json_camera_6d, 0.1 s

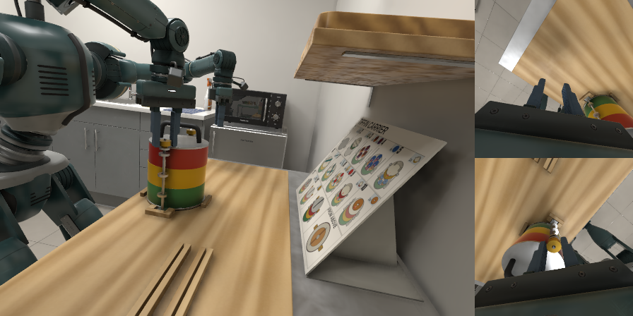R -156 -37 563, -11 96 26, -80 7 -60, 28. L -65 -126 926, -11 96 26, 27 28 -92, 34. Base. Camera 1127, 11 -96 -26
{"right": {"position": [-0.156, -0.037, 0.563], "rotation": [0.591, 0.275, -0.758, -0.798, 0.068, -0.598], "gripper": 0.028}, "left": {"position": [-0.065, -0.126, 0.926], "rotation": [0.955, 0.032, 0.294, 0.274, 0.278, -0.920], "gripper": 0.034}, "base": [0.000, 0.000, 0.000]}

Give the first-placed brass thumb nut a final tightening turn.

{"right": {"position": [-0.155, -0.037, 0.562], "rotation": [0.583, 0.276, -0.764, -0.805, 0.066, -0.590], "gripper": 0.036}, "left": {"position": [-0.065, -0.126, 0.926], "rotation": [0.955, 0.032, 0.294, 0.274, 0.279, -0.920], "gripper": 0.034}, "base": [0.000, 0.000, 0.000]}
